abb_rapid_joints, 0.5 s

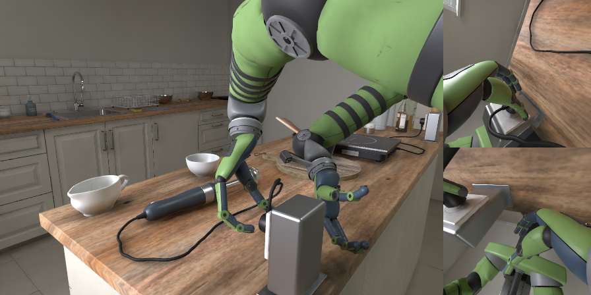R joints 24 60 35 94 -5 77 54, 460 -49 111, -80 58 13, -7 12 -99, 84, tips 15 -9 143, 23 90 144, 6 90 144. L joints -5 64 32 69 124 -103 -70, 607 49 101, -55 -11 -83, -25 -92 29, 51, tips 15 -8 146, 23 -74 144, 6 -74 144. Torso joints 540. Camera 320 489 363, 64 -73 -24, -75 -66 0
T_ROB_R: MoveAbsJ [24.4,60.2,35.4,93.9,-5.3,76.7,54.5], vmax, fine, tool0;
T_ROB_R: g_MoveTo 83.9;
T_ROB_R: Set_thumb [15.2,-8.9,143.5];
T_ROB_R: Set_index [23.4,89.7,144.2];
T_ROB_R: Set_middle [6.3,90.4,144.1];
T_ROB_L: MoveAbsJ [-5.3,64.0,32.4,69.0,123.7,-103.5,-69.8], vmax, fine, tool0;
T_ROB_L: g_MoveTo 50.9;
T_ROB_L: Set_thumb [15.1,-8.0,146.3];
T_ROB_L: Set_index [23.4,-73.8,143.7];
T_ROB_L: Set_middle [6.0,-74.0,143.7];
Set_torso [539.9];

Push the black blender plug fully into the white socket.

T_ROB_R: MoveAbsJ [24.4,60.1,35.4,94.0,-5.3,76.7,54.5], vmax, fine, tool0;
T_ROB_R: g_MoveTo 84.0;
T_ROB_R: Set_thumb [15.2,-8.4,143.5];
T_ROB_R: Set_index [23.4,89.9,144.2];
T_ROB_R: Set_middle [6.3,90.5,144.1];
T_ROB_L: MoveAbsJ [-6.9,64.0,33.0,69.1,124.7,-104.3,-68.1], vmax, fine, tool0;
T_ROB_L: g_MoveTo 48.7;
T_ROB_L: Set_thumb [15.4,-9.2,146.4];
T_ROB_L: Set_index [23.4,-73.4,143.5];
T_ROB_L: Set_middle [6.4,-72.4,143.6];
